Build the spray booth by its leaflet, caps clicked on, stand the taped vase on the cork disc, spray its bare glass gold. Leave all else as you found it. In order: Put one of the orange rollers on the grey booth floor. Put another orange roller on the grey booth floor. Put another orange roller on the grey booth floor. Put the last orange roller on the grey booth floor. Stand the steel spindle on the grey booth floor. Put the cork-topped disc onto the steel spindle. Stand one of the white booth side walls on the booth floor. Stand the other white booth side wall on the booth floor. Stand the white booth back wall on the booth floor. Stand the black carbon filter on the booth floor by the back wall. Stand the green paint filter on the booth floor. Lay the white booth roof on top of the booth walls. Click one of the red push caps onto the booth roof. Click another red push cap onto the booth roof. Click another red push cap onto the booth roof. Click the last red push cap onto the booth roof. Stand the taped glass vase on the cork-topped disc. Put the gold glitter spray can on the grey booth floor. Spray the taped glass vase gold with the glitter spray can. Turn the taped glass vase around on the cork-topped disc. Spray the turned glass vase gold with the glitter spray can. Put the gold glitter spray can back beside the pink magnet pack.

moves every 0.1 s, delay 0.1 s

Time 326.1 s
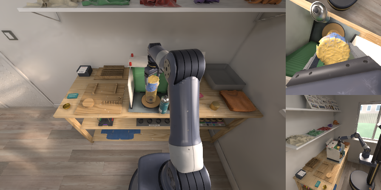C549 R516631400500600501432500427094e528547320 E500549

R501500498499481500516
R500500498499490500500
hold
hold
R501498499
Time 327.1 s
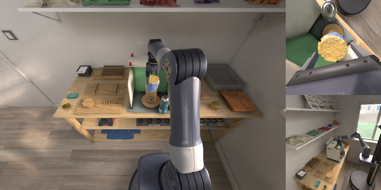C549 R516624399500600500447500416110e529546319 E500549

R500486500
R500493499
hold
hold
hold
R505501495501505500475
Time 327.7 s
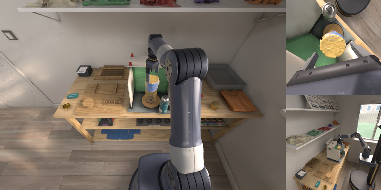C549 R515620399500600500446500416110e529545318 E500549

R508502490502510500500
R511502485502514500500
R512504483502516499500
R513505482502517499500
R512506482502517500500
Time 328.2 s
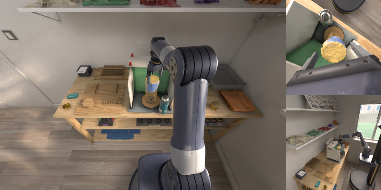C548 R519621394501600503431502428110e531541312 E500549

R512506482502517500500
R511506483502517500500
R510507484502517500500
R510507484502517500500
R510508485502517500500
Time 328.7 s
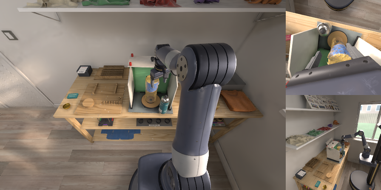C548 R526626384502600506410505458085e533535302 E500549

R509508487502518500500
R508508489502517500500
R508509490502517500500
R508509491502517500500
R507509493503517500500
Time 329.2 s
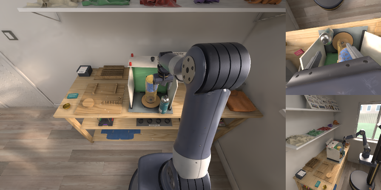C548 R530630379505599509401506487085e534533299 E500549

R506510495503518500500
R505510497502518500500
R505510499502517500500
R504510501503517500500
R504511501503517500500
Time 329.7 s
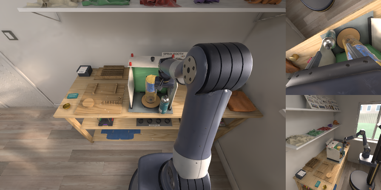C548 R533637377508599512403505524085e535533299 E500549

R505510501502517501500
R505509500502517501500
R506509500503517501500
R507508499503516501500
R508506498502515501500
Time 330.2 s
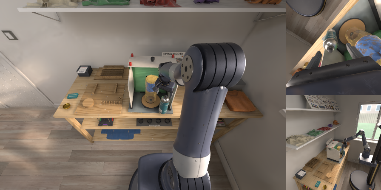C548 R536642378511599513415502552085e535535302 E500549

R507504497501512501500
R506501497500508501500
R504500498
R502499499500501500500
hold
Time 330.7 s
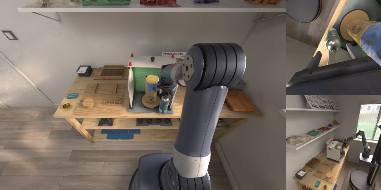C548 R539644377511599512426500567085e536535303 E500549

hold
hold
hold
R500500500
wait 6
R503508502500504500500
R506518505501507500487
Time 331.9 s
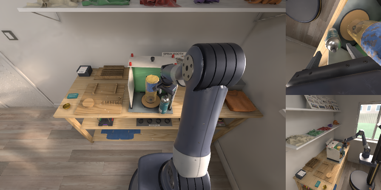C548 R539644377512599512427500568085e536536304 E500549

R507527505501507500500
R505531503500505500500
R503529501500503500500
R501525500
R500519499
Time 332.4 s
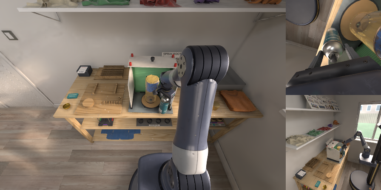C549 R541660379513599511434500575072e536542314 E500549

R500514499
R501510499
R501507499
R501506498
R501507498
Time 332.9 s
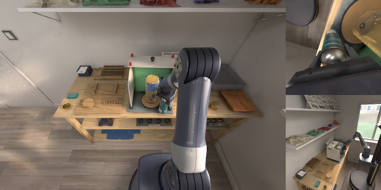C548 R541666380513598512434500575072e536544317 E500549

R501507498500500500460
R501505498500500500460
R501505498499500500460
R500505498499500500490
R500505498500500500490
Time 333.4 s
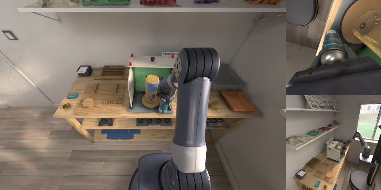C548 R541666380513598512434499575065e536544318 E500549

R501505498500500500490
hold
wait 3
R501491498
R502477495499499500500
R507464484496494499500
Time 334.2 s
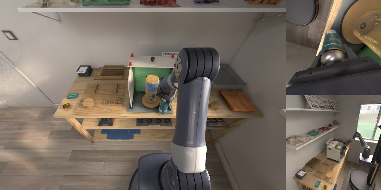C549 R541664379513598512434500575065e536542314 E500549

R514461471492489499500
R518462463490487499500
R520464459490486498500
R519465458490485498500
R520466459489485498500
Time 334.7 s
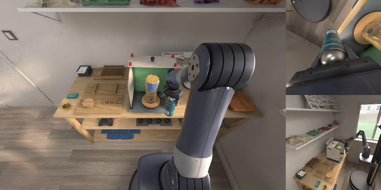C548 R550644362515599499419512557065e539531295 E500549

R522467463489485497500
R524469470491485498500
R527473479493483499500
R530477488495482499500
R533481499497482499500
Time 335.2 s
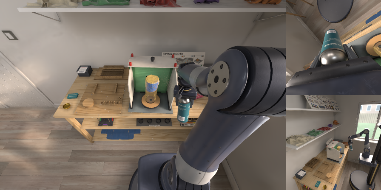C548 R563628346520597489406522527065e541527281 E500549

R534483506499482499500
R532486509500483500500
R531487510500483500500
R525490509500486500500
R516496506500491499500
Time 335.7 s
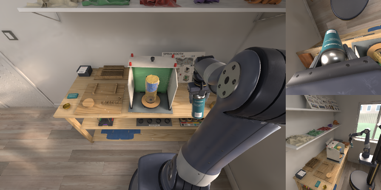C548 R580621349523597495403523495065e544527280 E500549

R508515502499496498500
R502532500498499497500
R499533500498500497500
R499525500498500497500
R499521499498500498500
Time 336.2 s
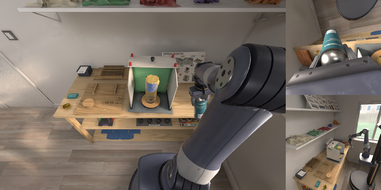C548 R583633351527596494404527489065e546530289 E500549

R499520499498500498500
R499521500498500498500
R499523500498500498500
R499525499498500498500
R499524500498500498500
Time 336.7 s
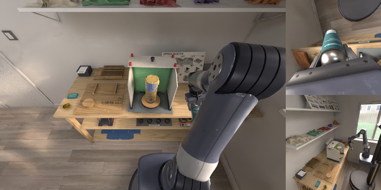C548 R583646351531595490405530488065e548534298 E500549

R499524500498500498500
R499524500499500497500
R498523500499500497500
R498523500498500498500
R499523499498500498500
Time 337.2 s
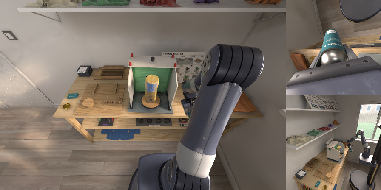C548 R582659352535593488407534487065e549538307 E500549

R498522499498500498500
R496521496
R495518494499500499500
R494509493
R494500492
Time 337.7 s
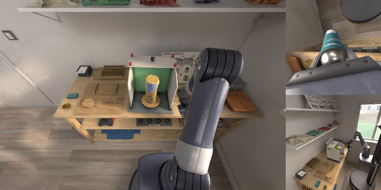C549 R581672351538592485408536486065e550545317 E500549

R495489492
R496481493
R497477495501500501500
R499475497502500502500
R501474498501500502500
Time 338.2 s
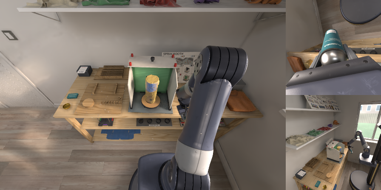C549 R578666347537592486407535486065e548541311 E500549

R502473498501500502500
R502473499502500502500
R501473498502500502500
R501473499502500502500
R502473499
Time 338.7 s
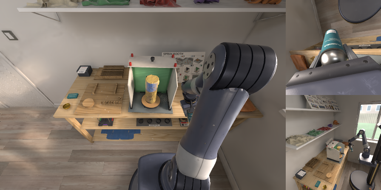C548 R579650346532594490406531487065e546532296 E500549

R502474499501500502500
R501474499502500502500
R501475499502500502500
R501477499
R501476499501500501500
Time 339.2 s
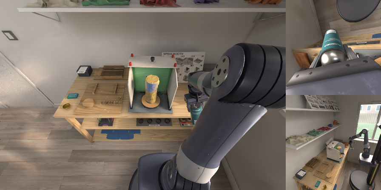C548 R579637346528596493405527488065e544529286 E500549

R500475500502500502500
R501467500502500503500
R501462499502500503500
R501474499502500502500
R501491499
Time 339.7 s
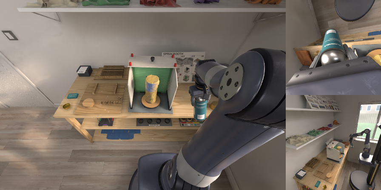C548 R579620346524597496403523489065e542526276 E500549

R500498500
R500499500
hold
hold
hold
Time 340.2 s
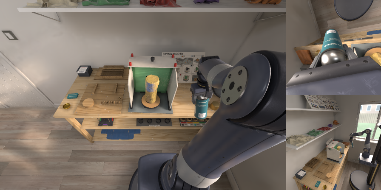C548 R580620346523597497403523489065e542526276 E500549

R500499500
hold
hold
hold
R482501487500508499500
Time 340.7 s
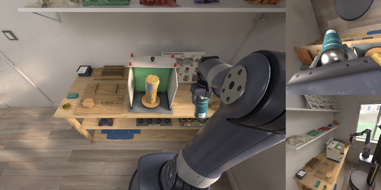C548 R580620346523597497403523489065e542526276 E500549

R464503475500515499500
R458503472500516499500
R457503474499517500500
R458503478499517501500
R456503480500518500500
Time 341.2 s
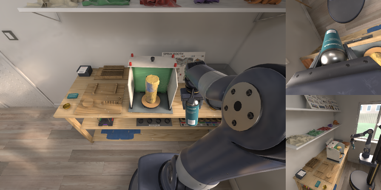C548 R563622336523597491404524513065e539525267 E500549

R456502481500518500500
R456502483499517500500
R457501485499517501500
R457500487500517501500
R455500489500517500500
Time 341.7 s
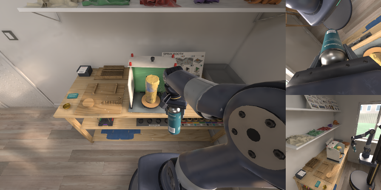C548 R538624326519597484413524543065e538525263 E500549

R454500490499517500500
R454500493499518501500
R457502495499517501500
R473518497498510500500
R491534499497503500500
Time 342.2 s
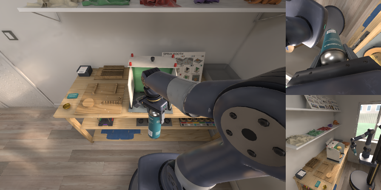C548 R512626321512597478433524570065e534526270 E500549

R500535500497501501500
R501529500497500501500
R501528500497500501500
R501530500497500500500
R501532500497500500500
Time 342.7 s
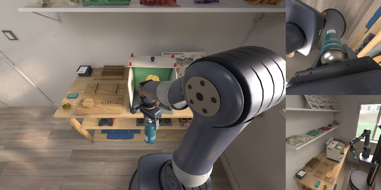C548 R511643321511596473433527569065e529528282 E500549

R501533500497500500500
R501532501497500500500
R501533500497500501500
R501532500497500501500
R501531500497500500500
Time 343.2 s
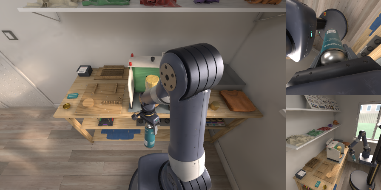C548 R511662322511594468433531568065e522535300 E500549

R503530501498500500500
R505528500498500500500
R507516500
R507501499
R507484498
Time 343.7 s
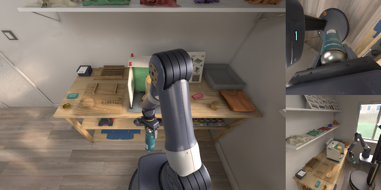C549 R513678322511593464434534567065e518545314 E500549

R506472498501500500500
R504467499502500500500
R502466499503500500500
R501465499503500500500
R500465498502500500500
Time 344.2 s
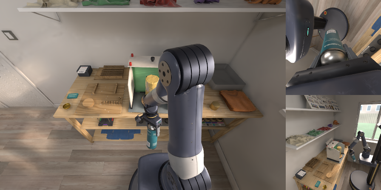C548 R515662321511594468433531568065e524534298 E500549

R500465498502500500500
R501465499503500500500
R501464499503500500500
R500466499502500500500
R500469500502500500500
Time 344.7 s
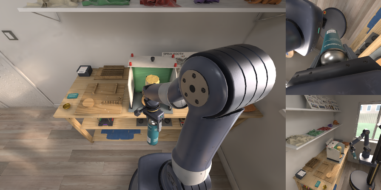C548 R515645321511596473433528569065e530528283 E500549

R500470500502500500500
R501465500503500500500
R498462500503501500500
R481474503502507500500
R463491507500514500500
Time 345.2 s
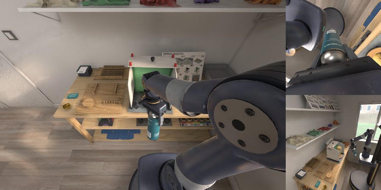C548 R513625321511597478435523572065e535525268 E500549

R454498510500517500500
R455499511500517500500
R456498513500517500500
R457498515500517500500
R457497517500518501500
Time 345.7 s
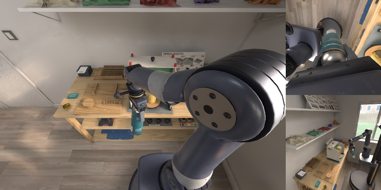C548 R492624326505597476458524587065e528527277 E500549

R457497518500518501500
R457496521501518500500
R458496522501517500500
R459495524500517501500
R460494526500517501500
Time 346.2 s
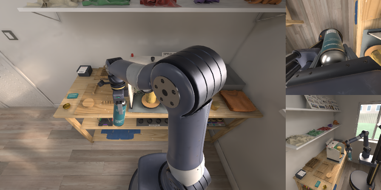C548 R465622338497597476492523597065e514534292 E500549

R461494529501517501500
R463494529501516501500
R478496518500510500500
hold
hold
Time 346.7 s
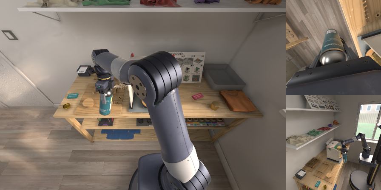C549 R448620350491597478516523596065e506540300 E500549

R502498499500500501500
R501502500
R501519500500500502500
R502537499499500503500
R502536499498500502500
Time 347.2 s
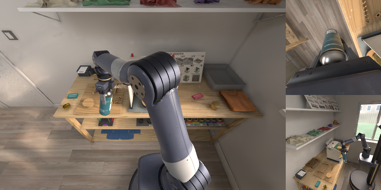C548 R448626350489597478516524596065e505542302 E500549

R502528500499500502500
R502523499499500502500
R502522499
R501523500499500501500
R502525499499500502500
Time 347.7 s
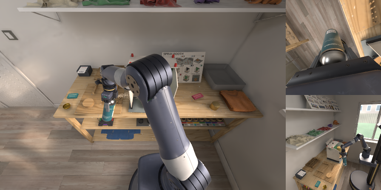C548 R448643350487596476515526595065e502546307 E500549

R502526499499500502500
R502526500499500502500
R502526499499500502500
R502526499499500502500
R501526499499500502500
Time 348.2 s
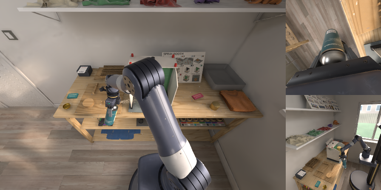C549 R449657350484595474515529595065e500551312 E500549

R502526500
R502524500499500502500
R501524500
R499522503
R497518505500500501500
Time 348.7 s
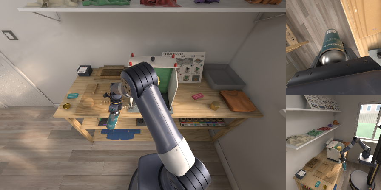C549 R449672351481594472514531594065e496558318 E500549

R497509506
R496500507
R496489506
R496480505
R497474503
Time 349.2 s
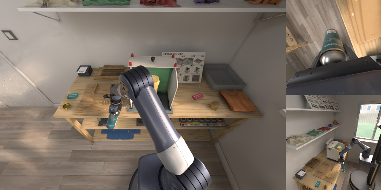C549 R446675355481594472514531594065e495562320 E500549

R499472501501500499500
R500470500
R500471499501500499500
R500471499501500498500
R500469499
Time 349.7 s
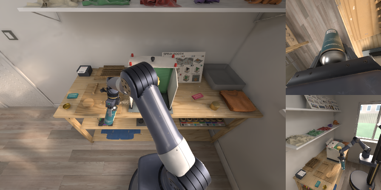C549 R445662355482595473514529595065e497556316 E500549

R500469499501500499500
R501470499501500499500
R501471499501500499500
R500470499501500499500
R500471499
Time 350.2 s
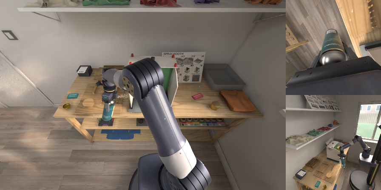C549 R445646355486596475515527595065e500550311 E500549

R501474499501500499500
R501475500
R500472499501500499500
R500462499501500498500
R502457499501500498500
